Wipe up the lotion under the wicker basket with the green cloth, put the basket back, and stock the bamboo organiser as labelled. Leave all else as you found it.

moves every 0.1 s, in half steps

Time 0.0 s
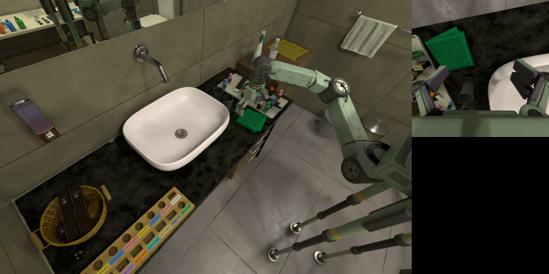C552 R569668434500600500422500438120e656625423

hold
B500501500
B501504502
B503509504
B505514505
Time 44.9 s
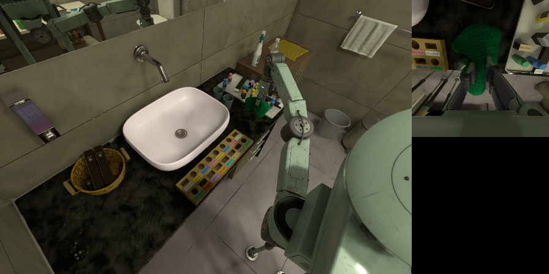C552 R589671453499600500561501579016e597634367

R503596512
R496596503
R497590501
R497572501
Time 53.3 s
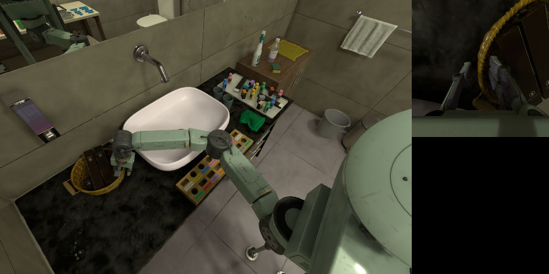C552 R417703355474597501403474503035e523651360

hold
hold
hold
hold
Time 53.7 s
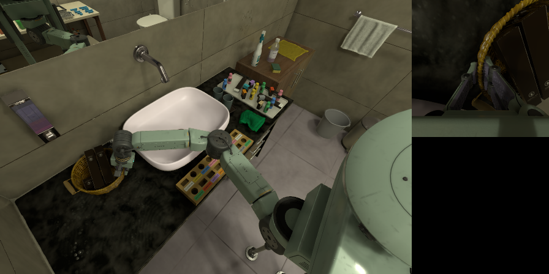C552 R417703355474597501403474503012e523651360

hold
hold
hold
R500484500
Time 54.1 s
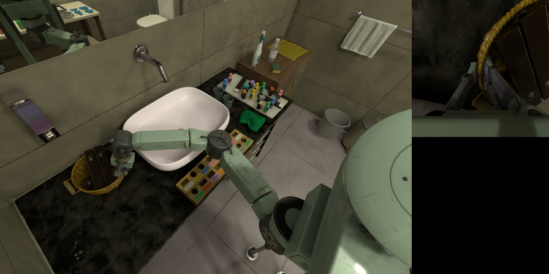C552 R417703355474597501403474503011e523651360

R500470496
R497458479
R494456460
R491466438
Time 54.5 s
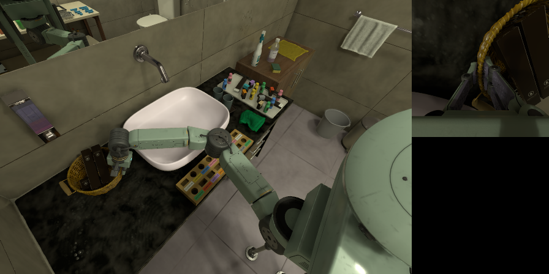C552 R417696351475597501403475503011e522646359

R489482424
R487492414
R487498414
R487500414499498502500
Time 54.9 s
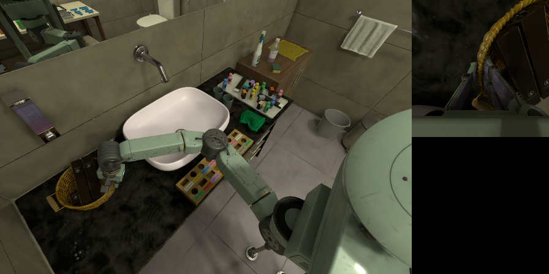C552 R414694333475597501403475503011e517644355

R487498414
R488500413
R491502416
R492510432498500504500
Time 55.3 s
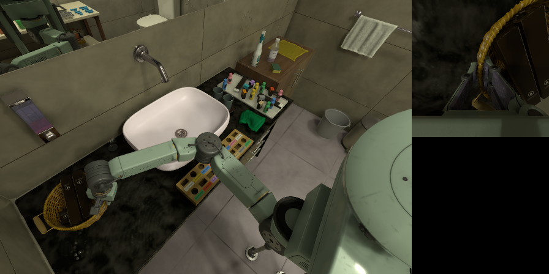C552 R412694315475597501403475503011e510643349

R493520448
R496528467
R496530480
R498530490
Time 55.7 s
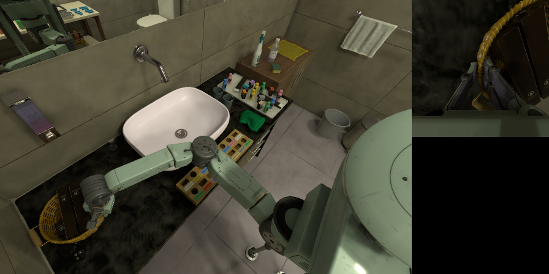C552 R411699307474597501403474503011e507645347

R500526496
R501514498
hold
hold
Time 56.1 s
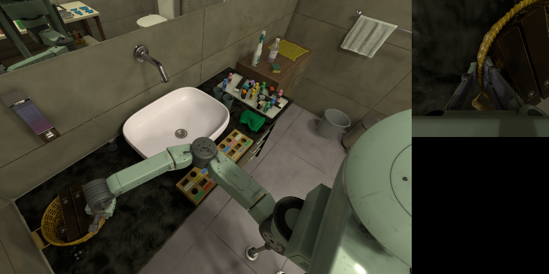C552 R411703306473596501404473503011e507647347

hold
R499500502501500498525
hold
R500500500
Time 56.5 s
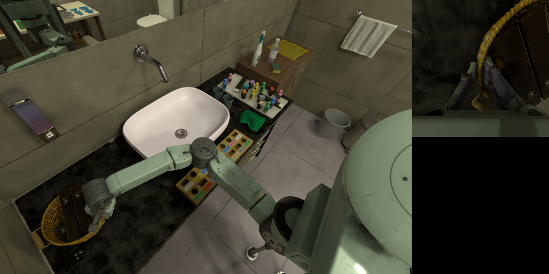C552 R411703306474597501403474503016e507647347

hold
hold
hold
hold
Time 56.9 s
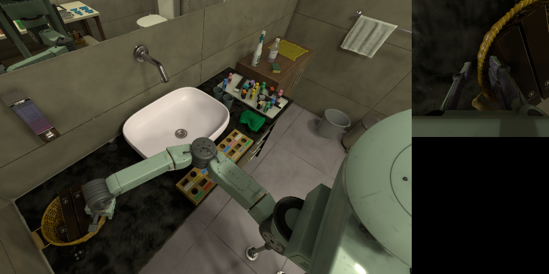C552 R411703306474597501403474503037e507647347

hold
R504484500500500500540
R509464500500500500540
R513434500500500500540
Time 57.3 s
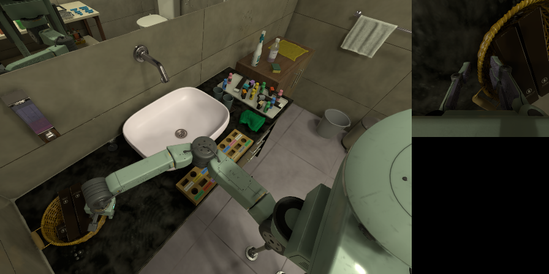C552 R412700306474597501403474503045e508645347

R521416503498502499540
R539420516498504499540
R554440530497508501540
R551462533495520502540
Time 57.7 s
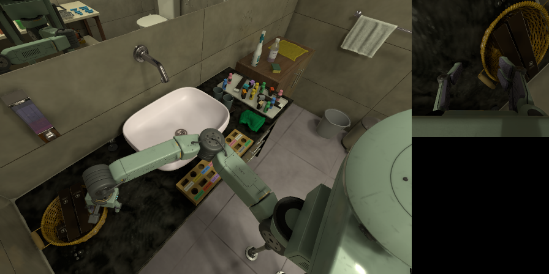C552 R419684309473596501404473506079e515637352

R541474526492530503540e543492531
R536480521489534504532e541500530
R537480524489536504500
R543478527489538504500
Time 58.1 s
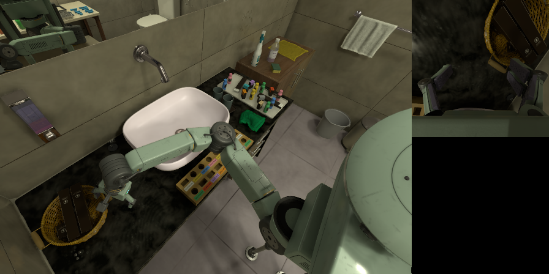C552 R428679315470596501409472531114e524636358

R546476528491536505500
R550474530491534505500
R552472531489534504500
R555472534489536504500
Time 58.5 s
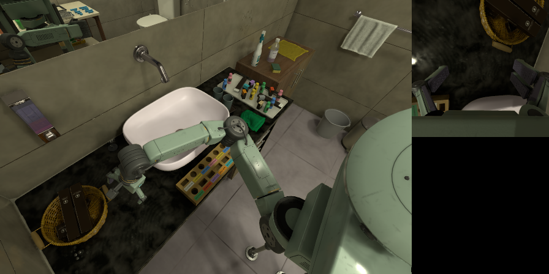C552 R439673321467594502422471556120e536633364

R556472535489536504500
R556470535489536504500
R556470535489536504500
R555472534491536505500
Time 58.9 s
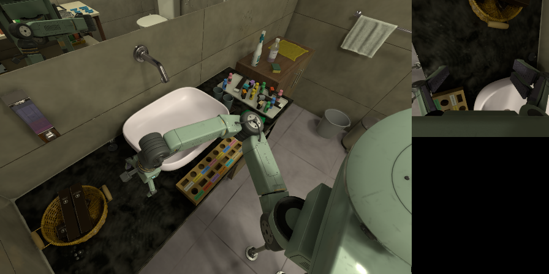C552 R451666329464593505442474577120e550630368

R556472535489536504500
R555472534489534504500
R556470535491534505500
R559470534491536505500
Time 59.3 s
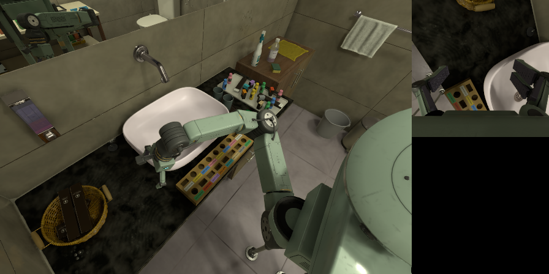C552 R463660337462592507465478591120e565629370

R556472535489536504500
R555472534489536504500
R555472534489536504500e557500496
R555472534489536504500
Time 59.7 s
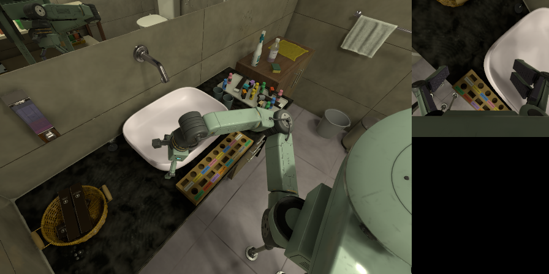C552 R474655343461591511489484598120e578627369

R551474533489536504500
R546476528491534505500
R544478525491534505500
R539480525489536504500
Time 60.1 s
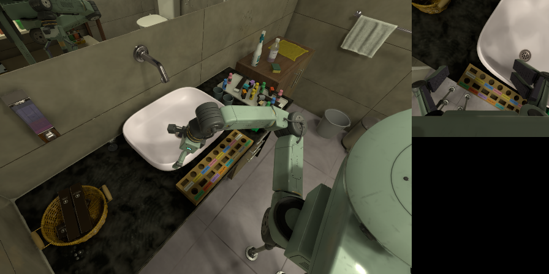C552 R486648350461591515519493598120e590627367

R536482523489534504500
R539480525492530503500
R543478527495524502500
R539480525
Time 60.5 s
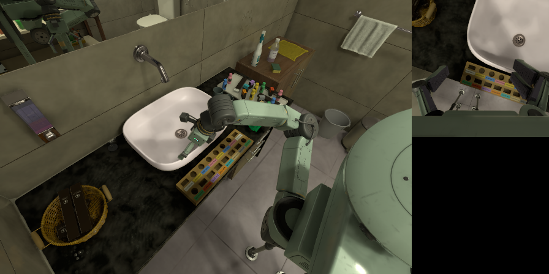C552 R494644356462591518541499591120e598625364

R531486519
R517494510500500500500
R506498505
hold
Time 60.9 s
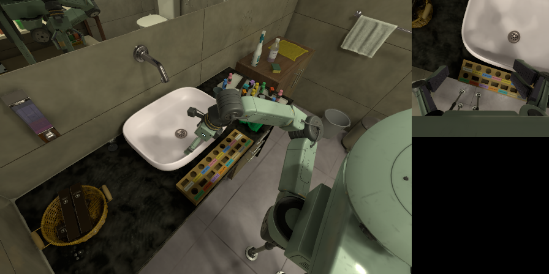C552 R499642358462591518542500591120e602626363

hold
hold
B500498499
B501495499
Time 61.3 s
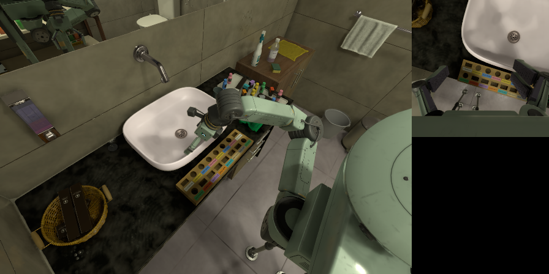C552 R499642359462591518542500591120e602626363

R500500500 B502492498
B503489497
B504486495
B505483494
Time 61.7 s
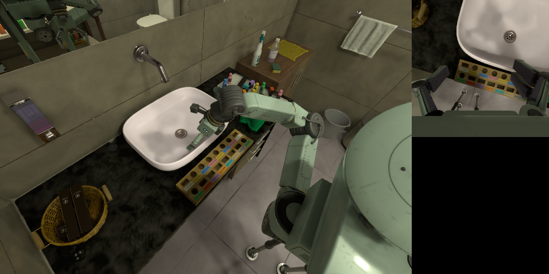C552 R502642364462591518543500590120e605626368

B506480494
B507477493
B507474492
B508471491
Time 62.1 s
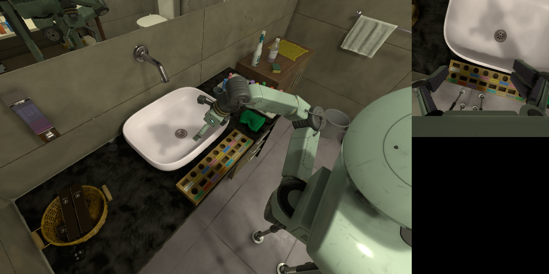C552 R508642376463591519545500589120e611626377

B509469491
B509467490
B509465489
B510462488
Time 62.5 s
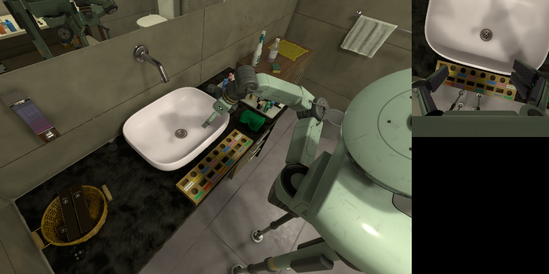C552 R517642393463591520547500588120e621626391

B511461488
B511460488
B512458487
B512456486
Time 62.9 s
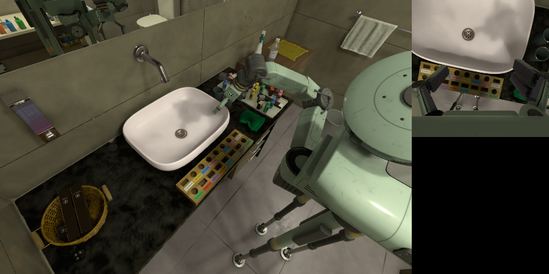C552 R529642413464591522551500586120e633626407

B512456486
B512454486
B512455487
B513454486
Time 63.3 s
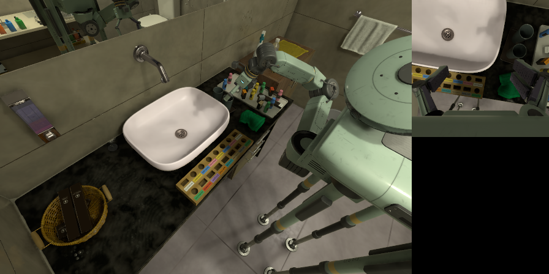C552 R544642435465591523554500584120e647626425

B513455486
B512455486
B512455486
B512456486
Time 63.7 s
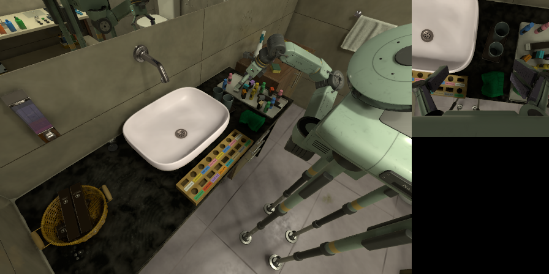C552 R560642457466591524558500582120e662626442

B512456486
B512458487
B512458487
B511459488
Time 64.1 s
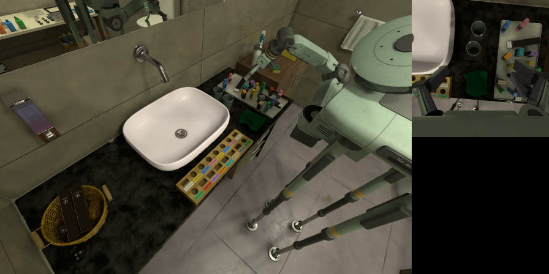C552 R575642477467591526561500579120e677626459

B510463489
B510464489
B509466489
B509468490
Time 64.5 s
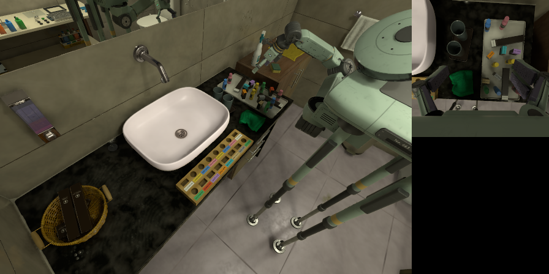C552 R589642494468591527564500577120e690626472

B508471491
B507474492
B506476493
B506479494
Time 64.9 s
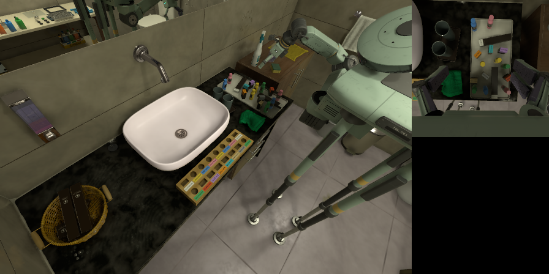C552 R600642505468591528565500576120e700626481

B505482494
B505485495
B504488496
B502491498
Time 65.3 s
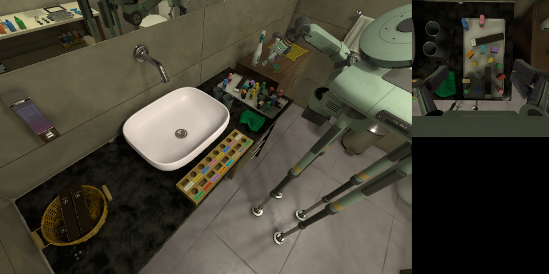C552 R606642512469591528567500575120e706626486

B501495499
hold
hold
hold
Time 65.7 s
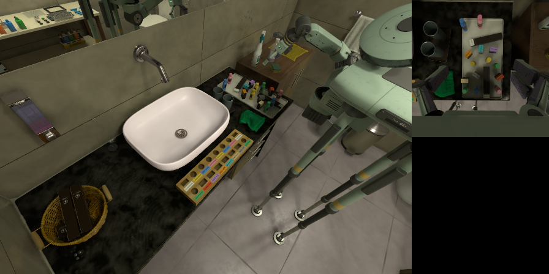C552 R607642513469591528567500575120e707626487

hold
hold
hold
R503486504500500500460
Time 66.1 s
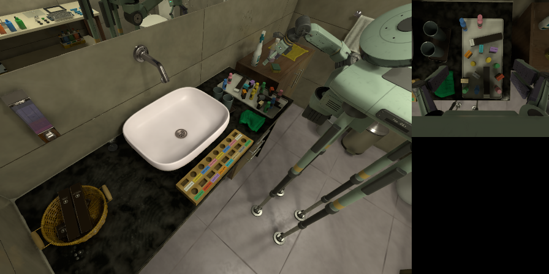C552 R607642513469591528567500575120e707626487

R508482511498498499460
R518518524494494493460
R527564537490490489460
R531592543491488487460
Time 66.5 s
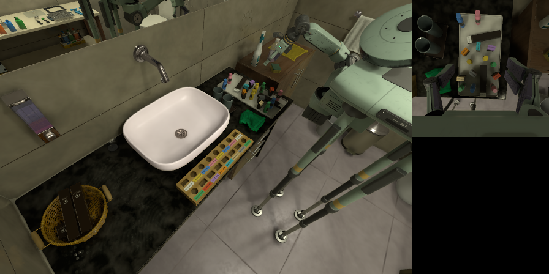C552 R610646518472593523564500577097e708629488

R532598541491486487460
R530602536491486487460
R528602535491488487465
R523598531493492488500
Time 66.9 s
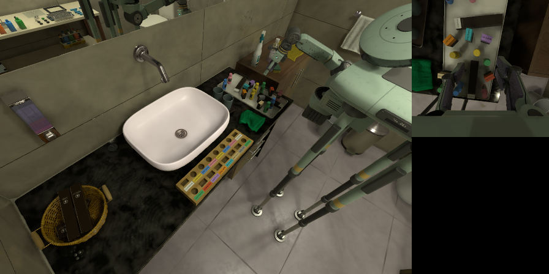C552 R617668526479597514555500583060e710640490

R521590525495494491500
R515570516
R506546507
R501522503
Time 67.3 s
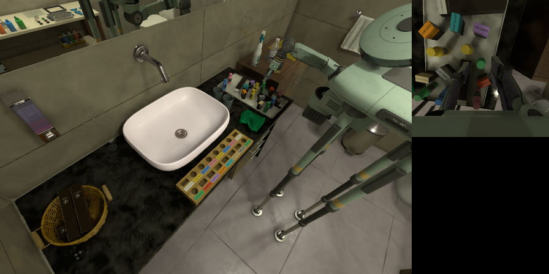C552 R620684530482598511553500585044e711648490

R500506500500500500500
hold
hold
hold
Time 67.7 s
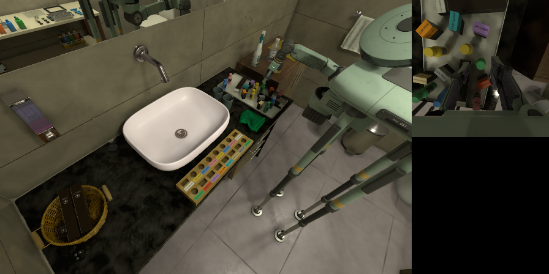C552 R620685530482598511553500585044e711648490

hold
hold
R502516501
R504534502
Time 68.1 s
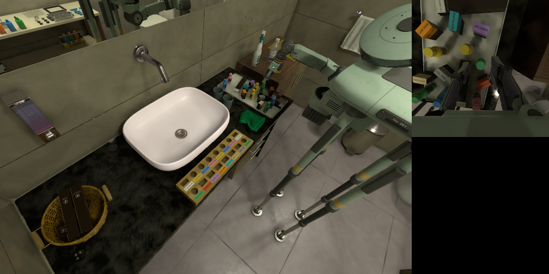C552 R620686530482598511553500585044e712649490

R502550501
R502560501
R500554500
R500542500e503526499
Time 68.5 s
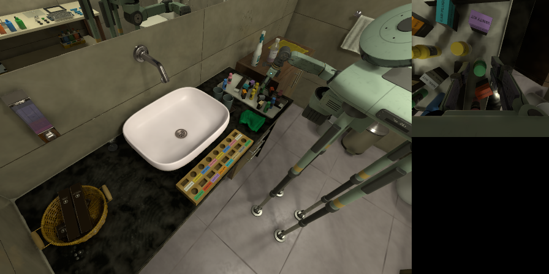C552 R620697531482598511553500585044e713654489

R500522500e501518498
Re500506500
hold
hold
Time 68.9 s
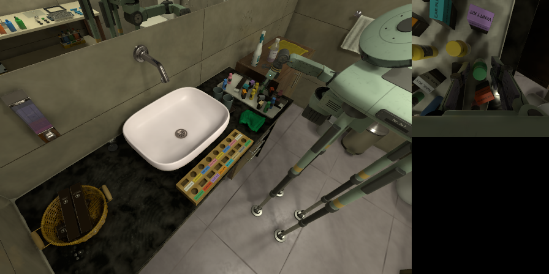C552 R620700530482598511553500585044e713657489

R500500500500500500480
hold
hold
hold
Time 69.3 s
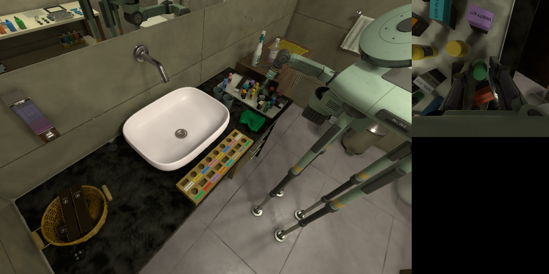C552 R620700530482598511553500585033e713657489

hold
hold
hold
R500500500500500500495
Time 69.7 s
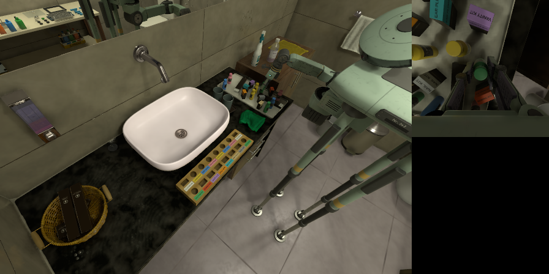C552 R620700530482598511553500585028e713657489

hold
hold
hold
hold
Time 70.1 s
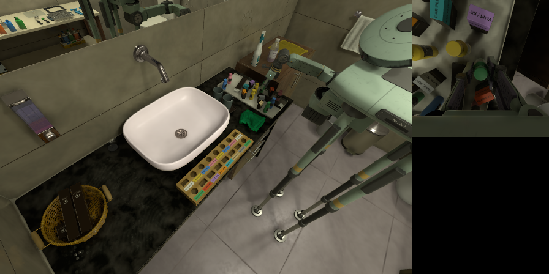C552 R620700530482598511553500585028e713657489

R500484500
R500464500
R498432495
R494410489
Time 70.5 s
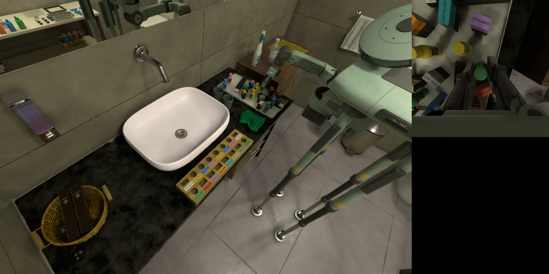C552 R620692530482598511553500585028e712652489

R485400475
R475408460
R464420441
R454438428
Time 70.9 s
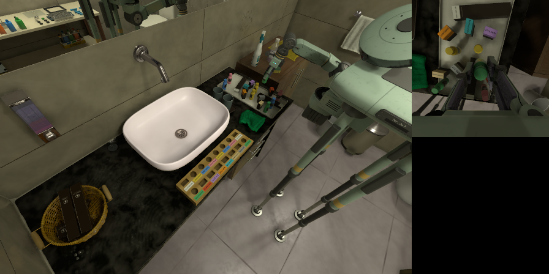C552 R615672522482598511553500585028e709640491

R449458416
R447476411e463470518
R442490407
R443500409
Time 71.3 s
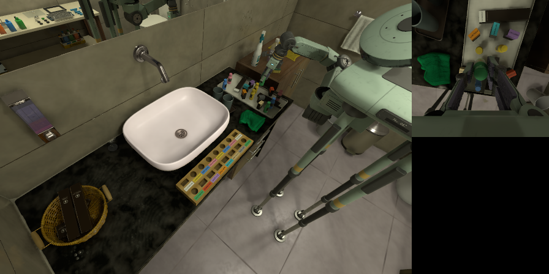C552 R604666503483598512553499585028e701632494

R442504407
R442504407
R443504405
R442504407e421466518
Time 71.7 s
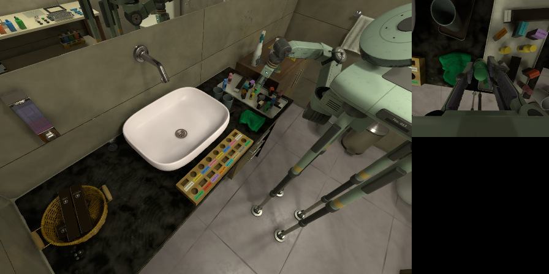C552 R593666485483598511553499585028e688623498

R442504407e403488528
R442504407e393492525
R443502409e384498521
R443502405e378492511
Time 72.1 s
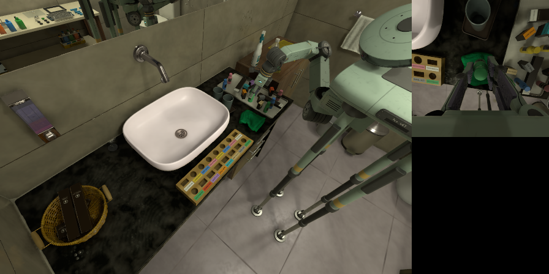C552 R579667462483598511553499585028e665621503

R442504407e372498504
R442504407e371496493
R442504407e366506484
R443502405e373496469
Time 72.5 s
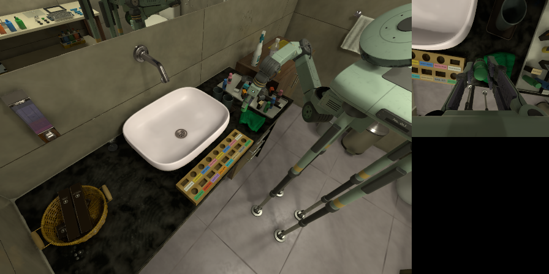C552 R566668442483598511553499585028e637620502

R442502407e378502463
R443502405e378508454
R443504405e391498445
R442504407e403490435
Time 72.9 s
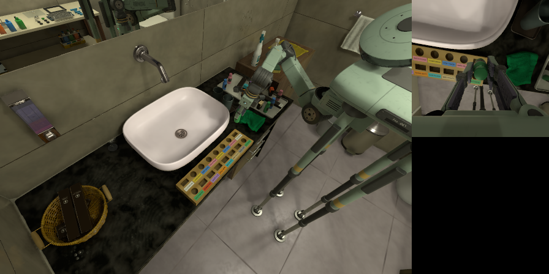C552 R554669422483598511553499585028e611619491

R442502407e400512431
R442502407e404518427
R444504408e419504423
R443502405e431494417
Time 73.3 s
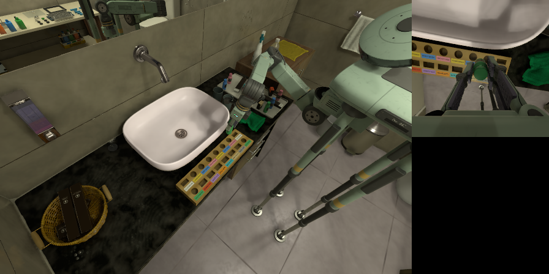C552 R542669401483598511553499585028e591621475

R444502408e439496414
R442504407e443500409
R442502407e448504407
R442502407
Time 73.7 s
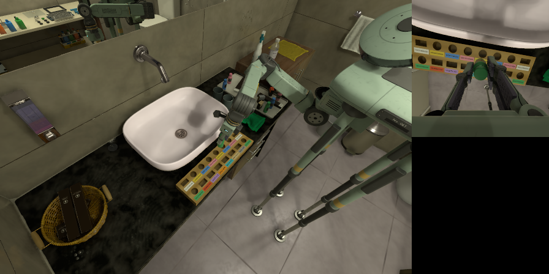C552 R530670381483598511553499585028e578621455

R441502409
R440504406
R441504409
R441506409
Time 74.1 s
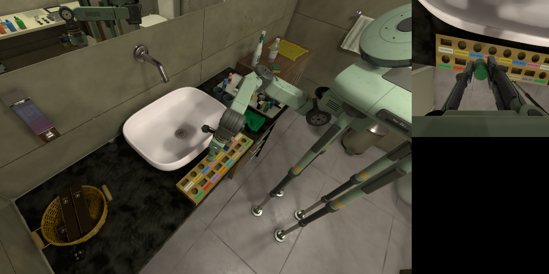C552 R517671360483598511553499585028e571623432

R441514409
R444524412
R451536424
R458546438
